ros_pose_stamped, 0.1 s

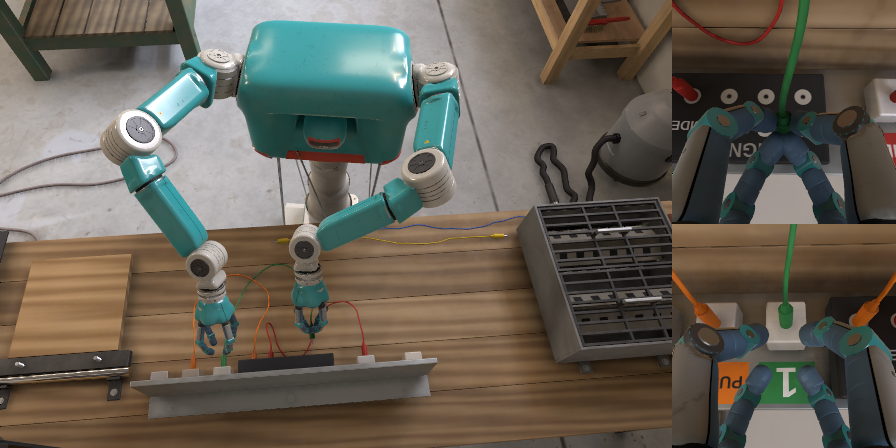R 654 -199 941, 63 8 -77, 45 77 45, 33, tips 0 -23 123, 23 0 124, 0 23 124, -22 0 123. L 605 7 951, 65 9 -76, -63 62 -47, 6, tips 0 13 121, 14 0 121, 0 -6 117, -5 0 117. Base. Camera 911 72 2015, -48 -2 -88, -7 100 1
right_pose: {position: {x: 0.6539, y: -0.1993, z: 0.9414}, orientation: {x: 0.306, y: 0.890, z: 0.151, w: 0.304}}
right_gripper: {position: 0.0334}
right_thumb: {thumb_x: 0.0000, thumb_y: -0.0234, thumb_z: 0.1231}
right_index: {index_x: 0.0232, index_y: 0.0000, index_z: 0.1237}
right_middle: {middle_x: 0.0000, middle_y: 0.0234, middle_z: 0.1236}
right_ring: {ring_x: -0.0220, ring_y: 0.0000, ring_z: 0.1230}
left_pose: {position: {x: 0.6047, y: 0.0071, z: 0.9506}, orientation: {x: -0.422, y: 0.837, z: -0.114, w: 0.329}}
left_gripper: {position: 0.0056}
left_thumb: {thumb_x: 0.0000, thumb_y: 0.0132, thumb_z: 0.1207}
left_index: {index_x: 0.0143, index_y: 0.0000, index_z: 0.1213}
left_middle: {middle_x: 0.0000, middle_y: -0.0059, middle_z: 0.1174}
left_ring: {ring_x: -0.0049, ring_y: 0.0000, ring_z: 0.1167}
base: {forward: 0.0000, left: 0.0000, turn_left: 0.000}

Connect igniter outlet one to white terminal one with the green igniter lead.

right_pose: {position: {x: 0.6428, y: -0.2005, z: 0.9548}, orientation: {x: 0.306, y: 0.890, z: 0.151, w: 0.303}}
right_thumb: {thumb_x: 0.0000, thumb_y: -0.0228, thumb_z: 0.1230}
right_index: {index_x: 0.0232, index_y: 0.0000, index_z: 0.1227}
right_middle: {middle_x: 0.0000, middle_y: 0.0242, middle_z: 0.1239}
right_ring: {ring_x: -0.0231, ring_y: 0.0000, ring_z: 0.1232}
left_pose: {position: {x: 0.6045, y: 0.0071, z: 0.9506}, orientation: {x: -0.422, y: 0.837, z: -0.114, w: 0.329}}
left_gripper: {position: 0.0000}
left_thumb: {thumb_x: 0.0000, thumb_y: 0.0005, thumb_z: 0.1132}
left_index: {index_x: -0.0088, index_y: -0.0010, index_z: 0.1063}
left_middle: {middle_x: 0.0000, middle_y: 0.0064, middle_z: 0.1090}
left_ring: {ring_x: 0.0064, ring_y: 0.0000, ring_z: 0.1094}
